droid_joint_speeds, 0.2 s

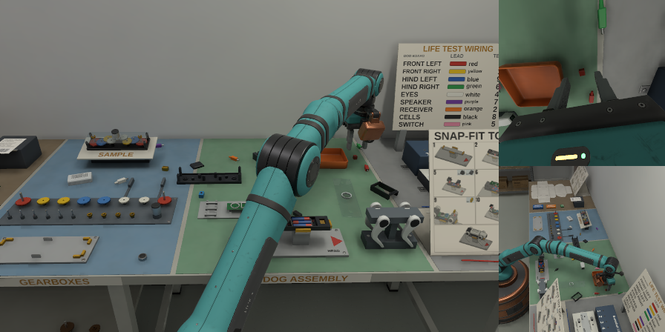R joints 17 44 45 0 90 138, 1019 -283 53, 0 1 -100, 42 -91 -1, 47. Camera -208 -238 616, 84 24 -48, 27 -96 0

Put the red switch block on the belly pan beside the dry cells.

[0.00, -0.02, 0.15, -0.01, -0.13, -0.03, 0.74]
